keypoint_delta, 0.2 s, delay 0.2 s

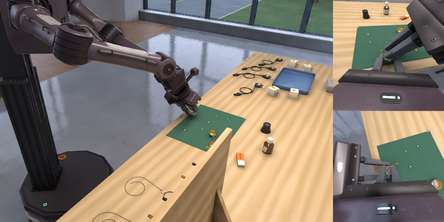R 117 561 951, 43 80 42, 70 0 -71, 14. L 112 583 960, 58 50 -64, -75 0 -67, 29. Camera 602, 1 52 85, 100 -1 0

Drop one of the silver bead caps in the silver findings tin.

R500500500 L500500500489499489513499511
